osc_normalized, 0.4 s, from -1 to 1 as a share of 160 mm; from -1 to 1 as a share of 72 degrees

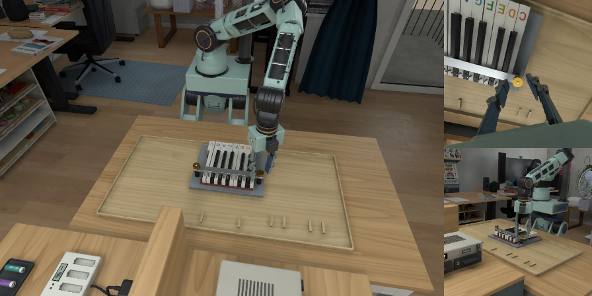R 500 248 83, -1 1 -100, -52 86 1, 50. Base. Camera 1160 208 779, -73 -10 -68, -15 99 0

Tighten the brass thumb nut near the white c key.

[0.001, -0.001, 0.333, 0.000, 0.000, 0.000, 0.27, 0.000, 0.000, 0.000]
